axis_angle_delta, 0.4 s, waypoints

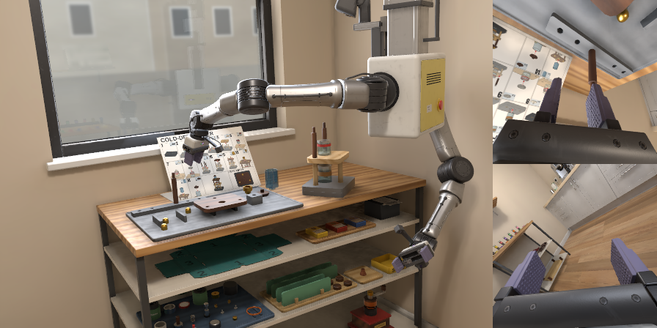R -98 238 682, -7 100 5, 85 8 -52, 94. L 697 409 996, 39 1 -92, -3 100 0, 37. Base. Camera -595 1670 1344, 62 -76 -21, -78 -62 -6

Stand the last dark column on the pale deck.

right position: 0.0 0.0 0.0
left position: 4.4 4.4 -2.3; rotation: 0.04 -0.79 0.62 8.7
base: 0.0 0.0 0.0
